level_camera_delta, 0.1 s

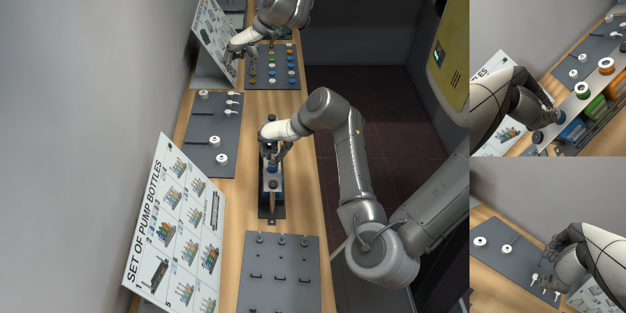R -4 678 1072, 0 100 -1, -100 0 4, 33, tips 15 26 134, 26 75 135, 7 75 135, -11 44 71. L 74 736 742, -5 100 1, 95 5 -30, 1, tips 16 -37 134, 17 -61 136, 7 -49 68, -11 -47 60. Base. Camera 1760, -3 70 71, 100 4 0

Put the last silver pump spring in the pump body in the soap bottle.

R500500500500500500501t500499500r500500499 L500506500500500500499t500490497i501509497m500500500r500500500 B500500500
